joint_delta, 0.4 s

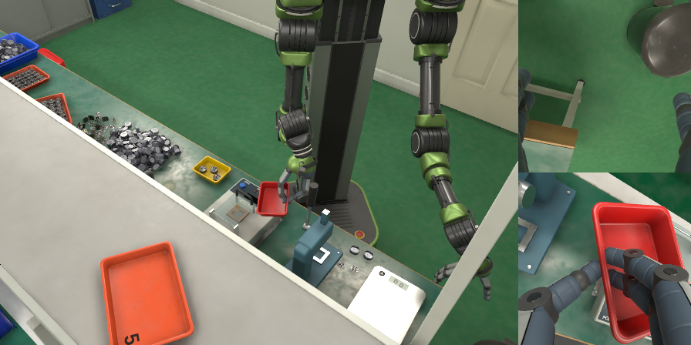R joints 10 -3 141 -158 109 -85, 462 -295 176, 40 -40 -82, -28 -91 31, 0, tips 0 -9 144, 12 7 146, -12 6 146. L joints -5 35 55 -37 -71 -110, 717 222 -16, 4 -1 -100, 54 84 1, 126, tips 0 75 145, 12 -74 147, -12 -74 147. Torso joints 536. Camera 1343 -483 1201, -70 8 -71, 11 99 0

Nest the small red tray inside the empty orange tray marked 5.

R578613501498502481500t500509496i500493497m500493497 L500500501500500500500
